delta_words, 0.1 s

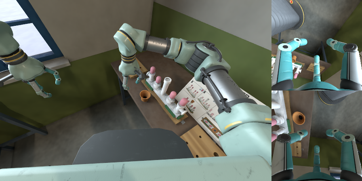R -30 420 370, 0 100 0, -99 0 -15, 59, tips 0 -37 146, 33 19 146, -33 19 146. L -387 358 284, 0 100 0, -100 0 7, 63, tips 0 40 146, 34 -19 146, -34 -20 146. Base. Head -3 53. Camera 680, 0 80 60, 100 0 0

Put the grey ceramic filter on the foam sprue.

R left 1 away 1 tipaway 0t500500500i499499500m501500500 L left 1 away 1 tipaway 0 close 1t500500500i500500500m501500500 B496492514 E500500
